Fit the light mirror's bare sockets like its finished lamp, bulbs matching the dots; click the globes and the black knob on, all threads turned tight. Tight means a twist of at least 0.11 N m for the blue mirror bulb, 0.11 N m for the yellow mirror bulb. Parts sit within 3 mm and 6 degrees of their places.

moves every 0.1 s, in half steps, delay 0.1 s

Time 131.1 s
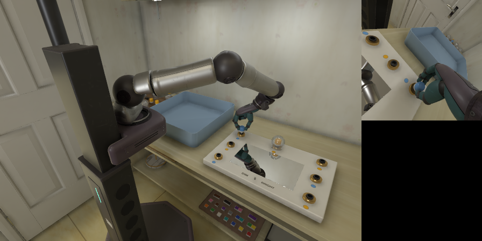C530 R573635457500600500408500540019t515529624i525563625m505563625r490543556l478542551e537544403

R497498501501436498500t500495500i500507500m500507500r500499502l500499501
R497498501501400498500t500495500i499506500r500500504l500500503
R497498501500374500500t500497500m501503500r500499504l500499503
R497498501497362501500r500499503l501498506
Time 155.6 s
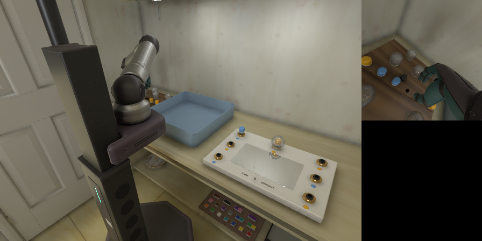C530 R425624591500600499554501584035t515522624i524571625m506572625r490540566l478539559e459542499

R452556542503466499500
R475546520502480501500
R491528509502490501500
hold
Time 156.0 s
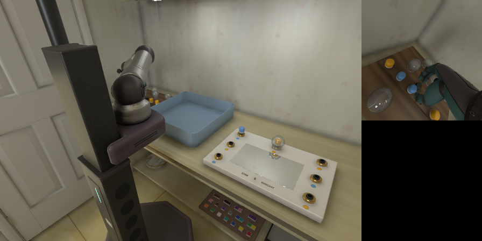C530 R417633598500600499538500592035t515522624i524571625m506572625r490540566l478539559e455551501

hold
hold
R499500497
hold
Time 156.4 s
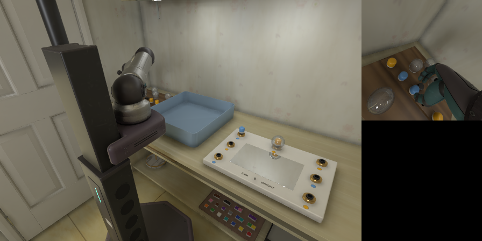C530 R417634598500600500537500593035t515522624i524571625m506572625r490540566l478539559e454551501

R500512496
R500530496
R500542496
R500542496
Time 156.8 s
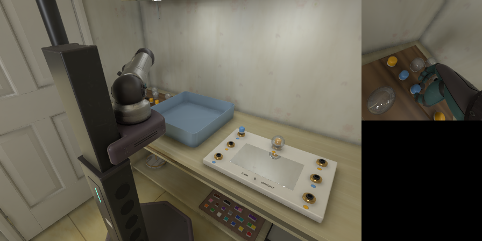C530 R417636598500600500538500593035t515522624i524571625m506572625r490540566l478539559e454552501

R500530496
hold
R501504498
hold
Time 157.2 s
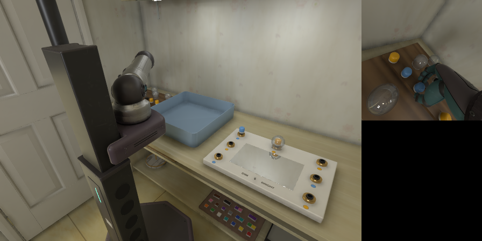C530 R417641598500600500538500593035t515522624i524571625m506572625r490540566l478539559e453556501

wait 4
R502498496
R503498495
hold
hold
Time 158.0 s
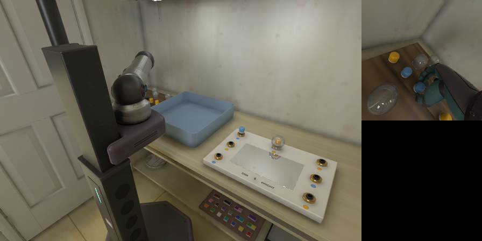C530 R417642598500600500538500593035t515522624i524571625m506572625r490540566l478539559e453556501

hold
Rt500502500i500498500m500498500
Rt500505500i500496500m500495500
Ri500496500
Rt500504500i500496500m500495500
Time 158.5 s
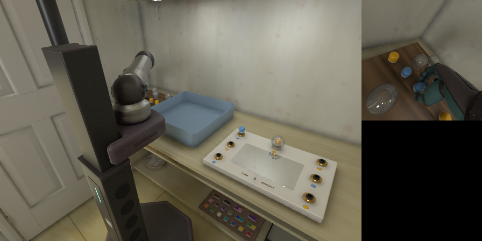C530 R417642598500600500538500593029t515525624i524569625m506569625r490540566l478539559e454556501

Rt500504500i500496500m500495500
Rt500504500i500496500m500495500
Rt500504500i500496500m500495500
Rt500499500i500498500m500501500
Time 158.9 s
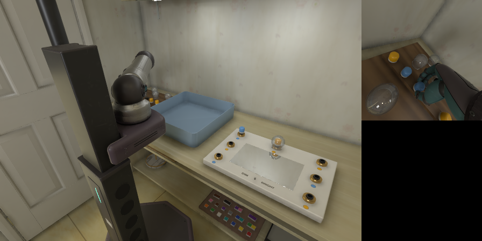C530 R417642598500600500538500593021t515528625i524564625m506564626r490540566l478539559e454556501

Rt500507498i500498499m500497498
Rt501516495i499495498m500493497r500500497l501500498
Rt502519495i499493498m500491497
Rt501514496i499494498m500493497r500500497l501501497e493500501
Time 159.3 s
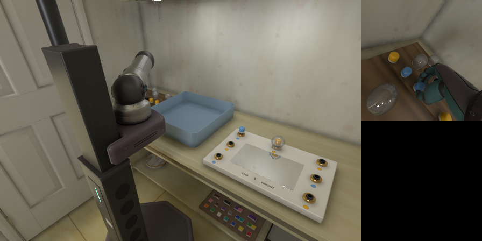C530 R417642598500600500538500593018t515530624i524564625m506563625r490540564l479539558e454556501

Rt501514496i499493498m500492497r500500497e486488497
Rr500500497l500500498e474480497
Rt501515496r500500497l500500498e468476496
Rt501515495i499492498r500500497l500500498e465478497
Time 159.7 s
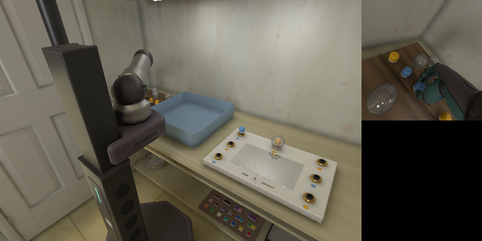C530 R417642598500600500538500593018t516530624i524564625m507563625r490540561l479540555e452554501

R499496497t501516495l500501498
R501492498m499491497r500501498l500501498
R501484498t501517495r500501498l500501498
R502472496m499491496l500501498
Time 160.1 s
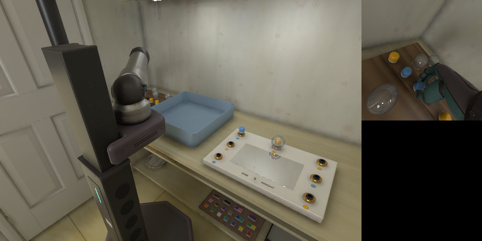C530 R417641598500600500538500593018t516530624i524563625m506563625r490541558l478541552e448550501

R502460496i498492497m500491496r499501499
R502446496t501518494i498491497
R505422491500498500500m500491496r500502499
R511400483500494500500t502519494
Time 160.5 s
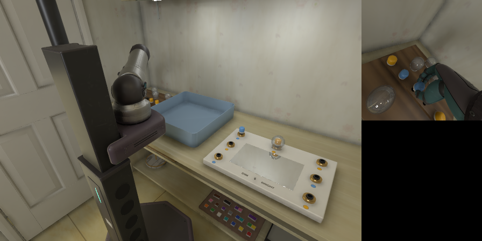C530 R417635598500600500538500593018t515530624i524563625m506563625r490541557l478542551e449547500

R526382469500492500500
R542378452500490500500t502520493m500490496
R560392433500490500500
R574410415500490500500e580382434
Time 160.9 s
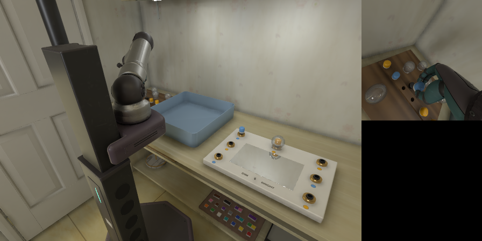C530 R423615592500600501533500594018t516530624i524563625m506563625r490543556l478542551e459529494

R587436400500490500500e580388425
R594458392499490502500e577398419
R599478388497490501500
R600490386497490501500
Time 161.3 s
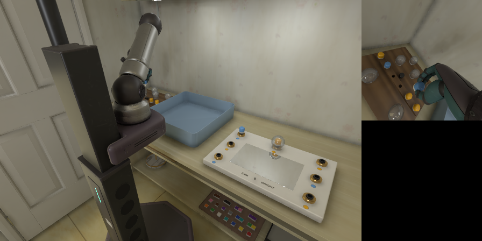C530 R435607578500600501528499596018t516530624i524563625m506563625r490543556l478542551e469515485

R601496384498490499500
R601498384498488499500
R601500384500490500500
R601500384500490500500
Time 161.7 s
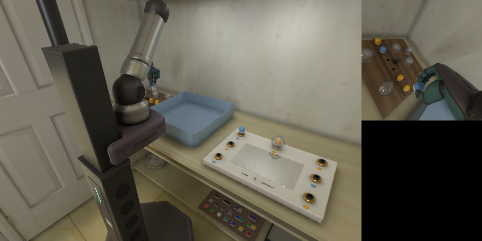C530 R453607558500600501522499598018t516530624i524563625m506563625r490543556l478542551e480500467

R601500384500490500500
R601500384497490501500
R600500386497490501500
R600500386498490499500
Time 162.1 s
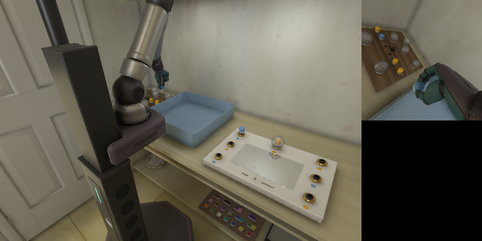C530 R467607542500600500517500599018t516530624i524563625m506563625r490543556l478542551e484494456

R598500385500488500500
R599500383500488500500
R601502384500490500500e478466433
R600502386500490500500e469470444
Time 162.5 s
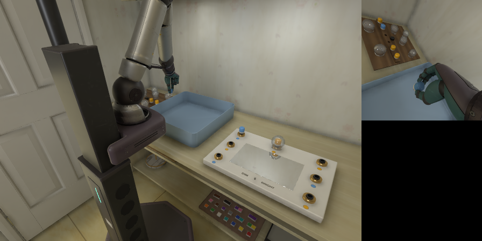C530 R483607525500600500511500599018t516530624i524563625m506563625r490543556l478542551e486487442

R599500388500490500500e474476452
R598500385500490500500
R599500383499490502500
R599502383497490501500
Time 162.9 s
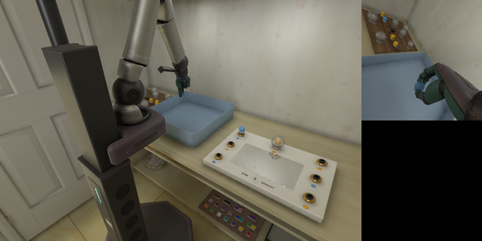C530 R501607505500600501505499600018t516530624i524563625m506563625r490543556l478542551e482483431

R600500386498490499500
R600500386498490499500t500519494i499490497
R600500386500490500500
R598500385499490502500
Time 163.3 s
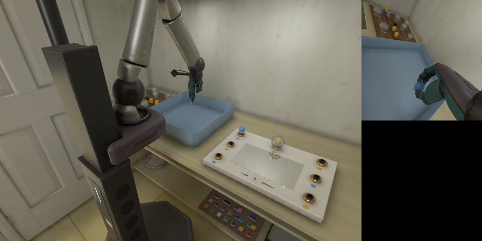C530 R517607487500600500499500600018t515530624i524563625m506563625r490543556l478542551e484483425

R598500385499490502500
R600500386500490500500
R600500386498490499500
R600500386498490499500
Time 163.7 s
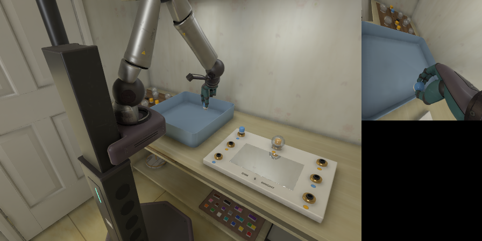C530 R531607471500600501494499600018t515530624i524563625m507563625r490543556l478542551e489484422

R600500386498490499500t502520493i498491497
R598500385500490500500
R598500385500488500500
R598500385500488500500
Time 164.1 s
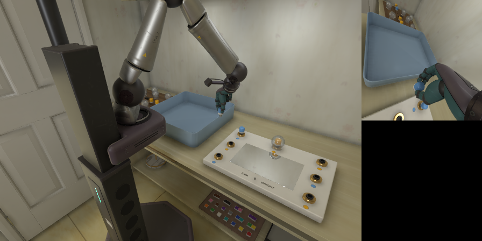C530 R547607453500600500488500599018t515530624i524563625m507563625r490543556l478542551e497488417

R600500386500490500500
R599500388500490500500
R599500388500490500500
R597500387498490499500
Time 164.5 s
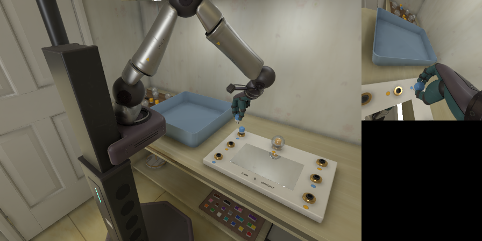C530 R563607435500600501482499598018t515530624i524563625m507563625r490543556l478542551e507495411

R597502387498490499500
R596504388498490499500e565576461
R594508392500490500500e565584461
R587512400500490500500
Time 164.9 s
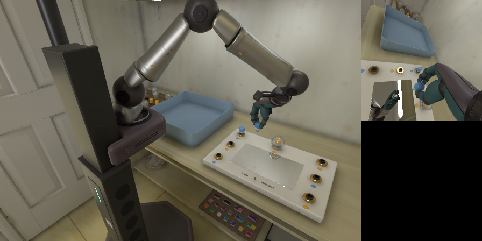C530 R579608417500600500477500597018t515530624i524563625m507563625r490543556l478542551e517505404

R567520420
R544526445
R524520470
hold
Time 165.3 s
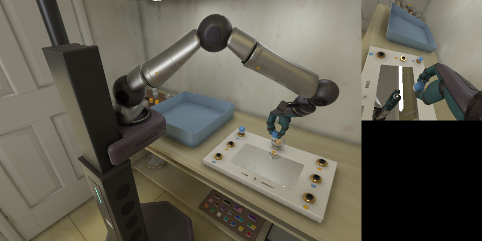C530 R590611405499600500473499596018t515530624i524563625m507563625r490543556l478542551e525518399

hold
hold
hold
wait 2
R495498502t503520493m499489495
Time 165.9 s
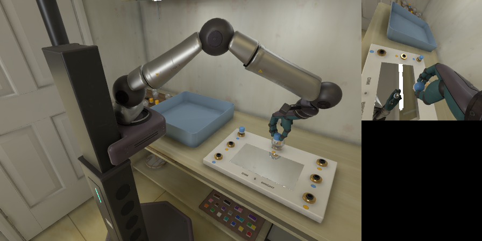C530 R591612404499600500473500596018t515530624i524563625m507563625r490543556l478542551e527520398

hold
R495498502
hold
hold
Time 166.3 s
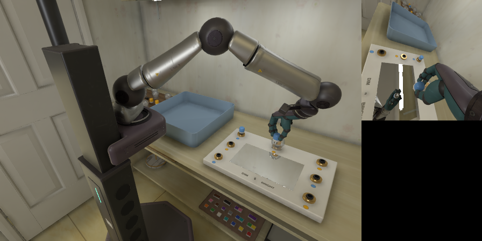C530 R591612404500600500473500596018t516530624i524563625m506563625r490543556l478542551e526520398

R497498501
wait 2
B500497500
Rt501519494i498490497m500490496 B500486500
B500471500
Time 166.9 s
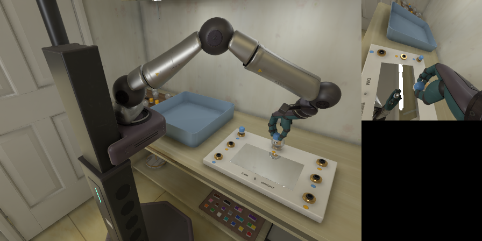C530 R591612404500600500473500596018t516530624i524563625m506563625r490543556l478542551e527520398

B501458499
B501449499
B501446499
B500448500
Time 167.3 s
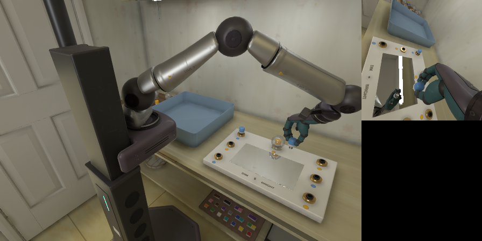C530 R604612393500600500473500596018t516530624i524563625m506563625r490543556l478542551e540520387

B500454499
B500464499
B500478500
B500492500
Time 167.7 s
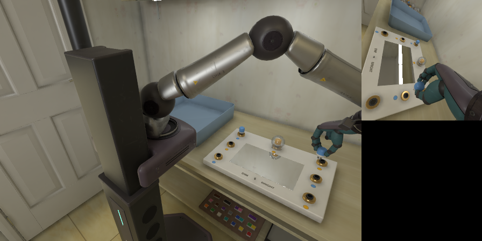C530 R621612378499600500474499596018t516530624i524563625m506563625r490543556l478542551e557519372

hold
hold
Rt500519494
hold
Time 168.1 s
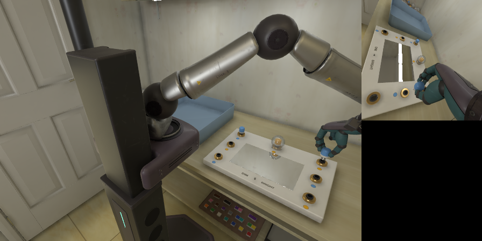C530 R621612379500600500473500596018t516530624i524563625m506563625r490543556l478542551e557519372

hold
hold
hold
R497518501
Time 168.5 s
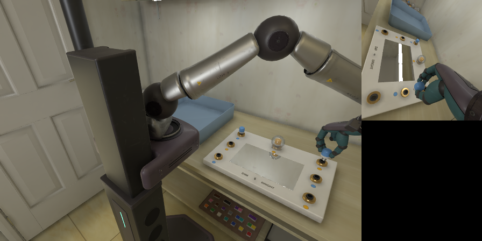C530 R621612378499600500474500596018t516530624i524563625m506563625r490543556l478542551e557520372

R499540502
R499570502
R501586503
R499584502
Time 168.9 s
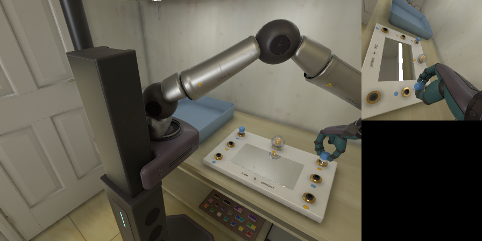C530 R621617379499600500473500596018t516530624i524563625m506563625r490543556l478542551e558523372

R497570501499500497500
R497544501
hold
hold
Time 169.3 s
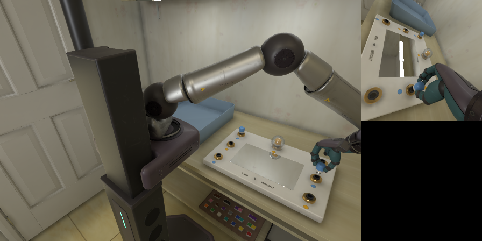C530 R621629379500600500474500596018t516530624i524563625m506563625r490543556l478542551e561529371

hold
hold
hold
R498504499
R498510499
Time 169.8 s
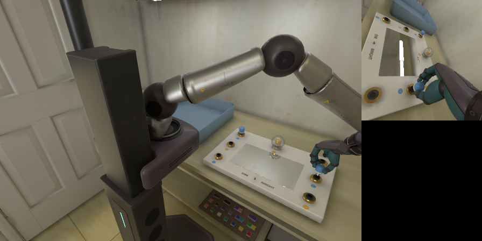C530 R621631379500600500474500596018t516530624i524563625m506563625r490543556l478542551e562530371

R498516499
R498518499
hold
R496506500
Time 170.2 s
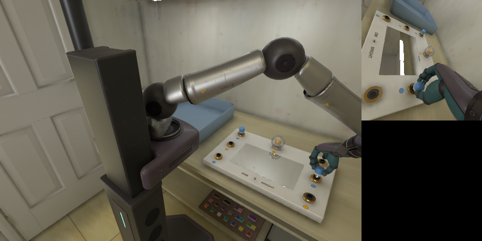C530 R622633379500600500474500596018t516530624i524563625m506563625r490543556l478542551e562531370

hold
hold
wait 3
R497498501500504500500
R497500501500512500500
